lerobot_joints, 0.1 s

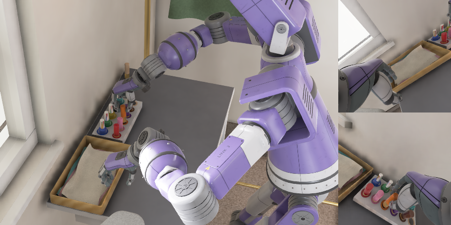R joints 80 42 -85 96 34 -61 68, 549 -146 92, 0 0 -100, 100 0 0, 13, tips 14 33 124, 24 62 125, 6 60 125, -10 43 56. L joints 75 65 -84 124 29 -63 74, 441 215 118, 1 0 -100, -100 0 -1, 42, tips 15 -18 124, 21 -75 125, 4 -75 125, -12 -76 122. Torso joints 494. Base. Camera 66 1254 1281, 17 -76 -63, -97 -25 4
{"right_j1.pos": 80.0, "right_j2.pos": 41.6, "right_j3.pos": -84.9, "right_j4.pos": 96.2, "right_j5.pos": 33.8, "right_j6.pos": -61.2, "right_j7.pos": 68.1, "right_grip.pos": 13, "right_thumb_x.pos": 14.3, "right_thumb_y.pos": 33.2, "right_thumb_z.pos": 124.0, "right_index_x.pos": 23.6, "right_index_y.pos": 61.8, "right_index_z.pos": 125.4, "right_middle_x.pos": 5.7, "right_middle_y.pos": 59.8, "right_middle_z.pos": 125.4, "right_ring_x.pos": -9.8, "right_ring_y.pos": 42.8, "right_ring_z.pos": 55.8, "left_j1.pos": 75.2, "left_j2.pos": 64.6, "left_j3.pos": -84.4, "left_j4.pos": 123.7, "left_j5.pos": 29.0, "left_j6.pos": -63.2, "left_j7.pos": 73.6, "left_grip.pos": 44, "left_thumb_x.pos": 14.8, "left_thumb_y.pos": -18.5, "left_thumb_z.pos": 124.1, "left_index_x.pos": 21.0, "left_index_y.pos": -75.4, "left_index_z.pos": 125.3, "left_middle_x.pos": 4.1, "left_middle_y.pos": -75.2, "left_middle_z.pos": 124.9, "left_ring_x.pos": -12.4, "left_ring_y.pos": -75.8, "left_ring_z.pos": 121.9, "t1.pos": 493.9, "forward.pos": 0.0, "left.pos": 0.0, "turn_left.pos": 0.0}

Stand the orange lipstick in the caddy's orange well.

{"right_j1.pos": 79.9, "right_j2.pos": 41.4, "right_j3.pos": -84.9, "right_j4.pos": 95.7, "right_j5.pos": 33.7, "right_j6.pos": -60.9, "right_j7.pos": 68.0, "right_grip.pos": 0, "right_thumb_x.pos": 14.3, "right_thumb_y.pos": 42.3, "right_thumb_z.pos": 121.1, "right_index_x.pos": 22.9, "right_index_y.pos": 57.2, "right_index_z.pos": 123.7, "right_middle_x.pos": 6.5, "right_middle_y.pos": 55.5, "right_middle_z.pos": 123.0, "right_ring_x.pos": -9.8, "right_ring_y.pos": 42.8, "right_ring_z.pos": 55.8, "left_j1.pos": 75.2, "left_j2.pos": 64.6, "left_j3.pos": -84.4, "left_j4.pos": 123.7, "left_j5.pos": 29.0, "left_j6.pos": -63.2, "left_j7.pos": 73.6, "left_grip.pos": 44, "left_thumb_x.pos": 15.2, "left_thumb_y.pos": -18.2, "left_thumb_z.pos": 124.8, "left_index_x.pos": 21.0, "left_index_y.pos": -75.5, "left_index_z.pos": 126.1, "left_middle_x.pos": 4.0, "left_middle_y.pos": -75.0, "left_middle_z.pos": 124.9, "left_ring_x.pos": -12.3, "left_ring_y.pos": -75.3, "left_ring_z.pos": 121.8, "t1.pos": 493.9, "forward.pos": 0.0, "left.pos": 0.1, "turn_left.pos": 0.0}
